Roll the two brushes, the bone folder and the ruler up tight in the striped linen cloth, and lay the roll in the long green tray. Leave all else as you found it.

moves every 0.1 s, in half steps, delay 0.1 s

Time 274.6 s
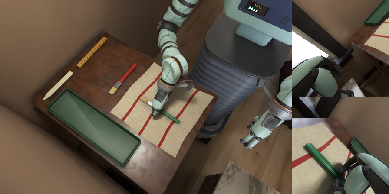C564 R517674318501600500443500418007t515524591i515550592m505538553e528653408 L583641285500600500556500583042t513488604i518434605m504433605e663623283

Rt500497500i500503500
Rt499494500i498509500m500499503
Rt500497500m500499506
Rt500499500m500499506
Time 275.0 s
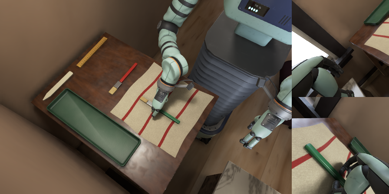C564 R517674318501600500443500418015t514519591i514557592m505537556e528653408 L583641285500600500556500583042t513488604i518434605m504433605e663623283

Ri500502499m500500505
R499484502m500500504
R499462502
R497446505499504502500
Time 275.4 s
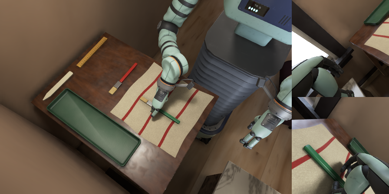C564 R517670318501600500443500418015t514520591i514559591m505536561e528653406 L583641285500600500556500583042t513488604i518434605m504433605e663623283

R491442509499510502500
R480456519500524500500
R468478531500542500500
R457494540502554501500e517504497
